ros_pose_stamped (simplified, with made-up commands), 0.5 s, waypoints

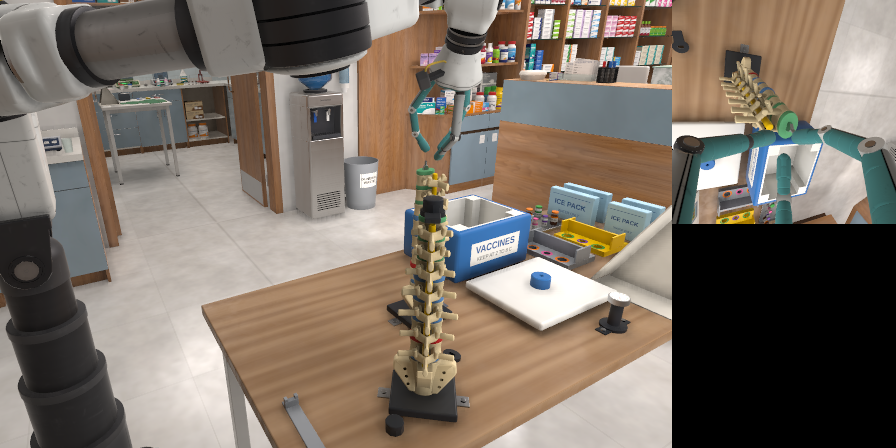R 696 -209 380, 16 42 -89, 32 83 45, 20, tips 0 -17 199, 14 8 199, -14 8 200. Base. Camera 111 -860 566, 46 81 -36, 87 -50 -3
pose: {position: {x: 0.6960, y: -0.2090, z: 0.3796}, orientation: {x: 0.178, y: 0.956, z: 0.229, w: 0.039}}
gripper: {position: 0.0200}
thumb: {thumb_x: 0.0000, thumb_y: -0.0168, thumb_z: 0.1993}
index: {index_x: 0.0142, index_y: 0.0078, index_z: 0.1991}
middle: {middle_x: -0.0141, middle_y: 0.0079, middle_z: 0.1998}
base: {forward: 0.0000, left: 0.0000, turn_left: 0.000}

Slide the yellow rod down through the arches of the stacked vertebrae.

pose: {position: {x: 0.6980, y: -0.2088, z: 0.3708}, orientation: {x: 0.111, y: 0.984, z: 0.136, w: 0.033}}
gripper: {position: 0.0102}
thumb: {thumb_x: 0.0000, thumb_y: -0.0128, thumb_z: 0.1993}
index: {index_x: 0.0102, index_y: 0.0058, index_z: 0.1990}
middle: {middle_x: -0.0091, middle_y: 0.0049, middle_z: 0.1988}
base: {forward: 0.0002, left: -0.0006, turn_left: 0.001}
